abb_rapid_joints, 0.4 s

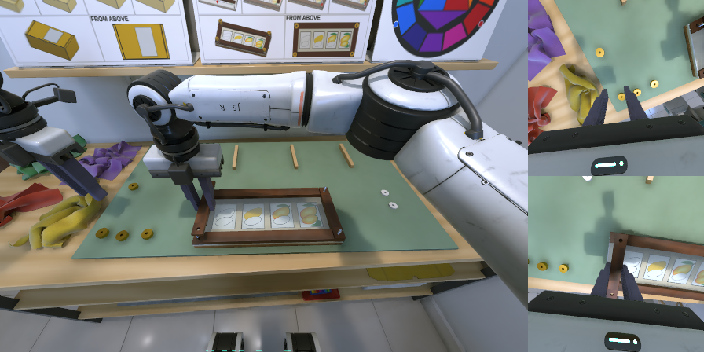R joints 101 -14 -95 68 -78 87 80, 405 147 82, 0 0 -100, 2 -100 0, 25. L joints 126 73 -119 103 -79 94 12, 415 411 117, 0 0 -100, -27 -96 0, 38. Torso joints 272. Base. Head 0 46. Camera 151 0 443, 70 0 -72, 0 -100 0
T_ROB_R: MoveAbsJ [100.6,-14.1,-94.5,67.9,-77.6,87.5,80.0], vmax, fine, tool0;
T_ROB_R: g_MoveTo 25.0;
T_ROB_L: MoveAbsJ [126.0,73.0,-118.5,103.0,-78.9,94.0,11.9], vmax, fine, tool0;
T_ROB_L: g_MoveTo 38.2;
Set_torso [272.4];
Set_base [0.0,0.0,0.0];
Set_head [0.1,45.7];

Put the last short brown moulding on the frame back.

T_ROB_R: MoveAbsJ [100.2,-16.5,-95.0,65.2,-78.2,87.0,79.2], vmax, fine, tool0;
T_ROB_R: g_MoveTo 18.5;
Set_base [-0.2,0.0,0.0];
